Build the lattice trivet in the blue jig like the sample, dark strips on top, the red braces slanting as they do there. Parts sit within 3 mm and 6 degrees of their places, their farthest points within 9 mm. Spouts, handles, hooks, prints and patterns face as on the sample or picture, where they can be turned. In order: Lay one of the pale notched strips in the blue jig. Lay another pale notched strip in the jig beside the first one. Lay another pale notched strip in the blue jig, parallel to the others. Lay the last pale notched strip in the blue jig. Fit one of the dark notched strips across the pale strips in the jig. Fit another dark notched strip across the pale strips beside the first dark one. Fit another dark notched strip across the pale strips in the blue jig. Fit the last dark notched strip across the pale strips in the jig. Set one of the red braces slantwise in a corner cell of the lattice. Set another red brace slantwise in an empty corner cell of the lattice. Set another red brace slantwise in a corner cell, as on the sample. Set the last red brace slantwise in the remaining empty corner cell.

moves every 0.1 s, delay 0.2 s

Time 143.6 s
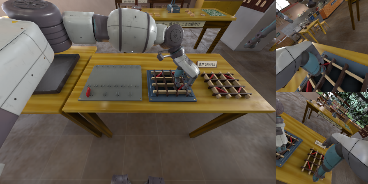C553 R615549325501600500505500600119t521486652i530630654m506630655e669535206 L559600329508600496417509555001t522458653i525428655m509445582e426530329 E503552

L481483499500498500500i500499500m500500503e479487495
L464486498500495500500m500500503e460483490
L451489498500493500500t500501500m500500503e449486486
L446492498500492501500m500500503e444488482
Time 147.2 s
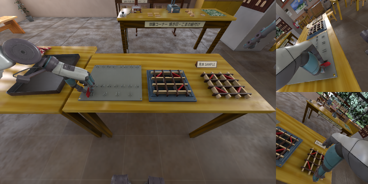C553 R615549325501600500505500600119t521486652i530630654m506630655e669535206 L429603325500600500403500477003t521459653i524425655m509446593e327535240 E503552

L500501500t500495500i500504500
Lt500494500i500505500
L500501500t500494500i501506500
Lt500494500i501506500
Lt501496499i501504499m500500499
L500499500t502489496i502511496m500500497
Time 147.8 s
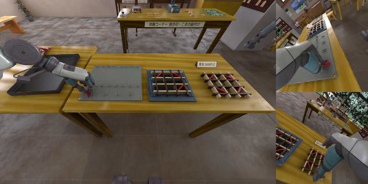C553 R615549325501600500505500600119t521486652i530630654m506630655e669535206 L429603325500600501403500477000t521454654i524429655m509446593e327535240 E503552

L500494500t502483493i503517493m500501496
L501485500t502481493i503519492m500500496
L506474500500499501500t502481493i503519492m500500496
Re499500500 L514468500500497501500m500500496e502488508
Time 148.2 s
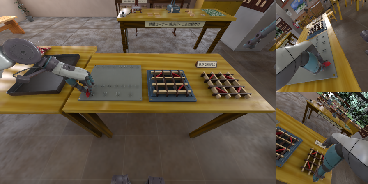C553 R615549325501600500505500600119t521486652i530630654m506630655e669535206 L429602325500600500403500477000t521453653i525431655m509446590e327535240 E503552

L530473502500495500500i503519493m500500496
L544481503501494500500m500500496
L552489503501492500500
L554491503501491500500m500500496e517478540
